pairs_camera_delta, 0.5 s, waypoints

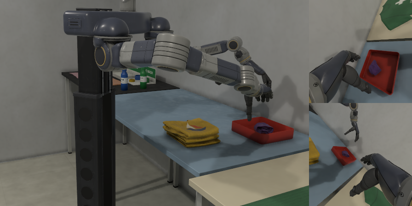R 372 19 1308, 22 79 57, 51 -59 63, 96, tips 15 -12 123, 21 106 124, 4 106 125, -13 107 121, -28 104 102. L 481 -67 1689, -2 97 25, -96 -9 26, 96, tips 15 13 123, 21 -104 125, 4 -106 126, -13 -107 121, -28 -104 102. Base. Camera 564, 2 -97 -25

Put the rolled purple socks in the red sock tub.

R: position x=-4 y=-3 z=-6 thumb thumb_x=+0 thumb_y=+1 thumb_z=+0 index index_x=+0 index_y=+0 index_z=+0 middle middle_x=+0 middle_y=+0 middle_z=+0 ring ring_x=+0 ring_y=+0 ring_z=+0 little little_x=+0 little_y=+0 little_z=+0 | L: position x=-61 y=-29 z=+16 rotation rx=+0.0 ry=+0.0 rz=+0.4 thumb thumb_x=+0 thumb_y=+0 thumb_z=+0 index index_x=+0 index_y=-2 index_z=+0 middle middle_x=+0 middle_y=+1 middle_z=+0 ring ring_x=+0 ring_y=+0 ring_z=+0 | base forward=+0 left=+0 turn_left=+0.0
